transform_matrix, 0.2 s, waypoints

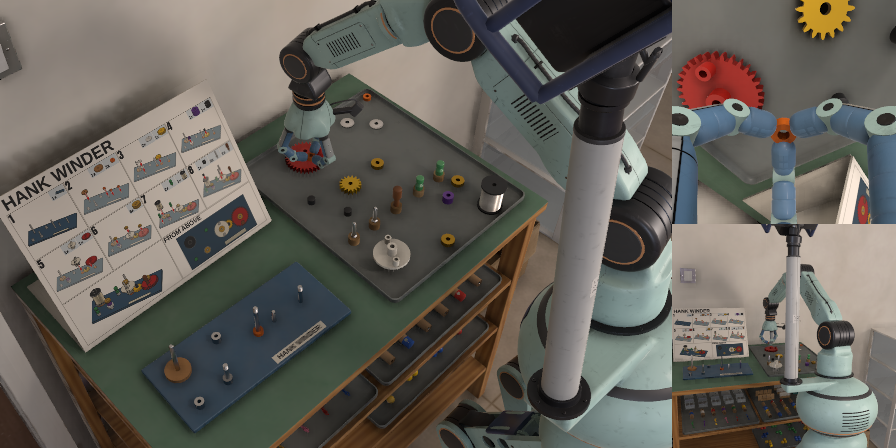R 549 128 67, 0 -1 -100, -49 87 -1, 13, tips 0 -15 132, 12 6 132, -13 7 132. Base. Camera -310 821 1162, 49 -43 -76, -66 -75 0
matrix: -0.870 -0.494 -0.001 0.549 -0.494 0.869 -0.007 0.128 0.005 -0.006 -1.000 0.067; gripper: 0.013; thumb: 0.000 -0.015 0.132; index: 0.012 0.006 0.132; middle: -0.013 0.007 0.132
base: 0.000 0.000 0.000

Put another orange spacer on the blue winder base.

matrix: -0.848 -0.530 -0.006 0.509 -0.530 0.848 0.001 0.177 0.005 0.004 -1.000 0.066; gripper: 0.000; thumb: 0.000 -0.012 0.130; index: 0.006 0.003 0.128; middle: -0.006 0.004 0.128
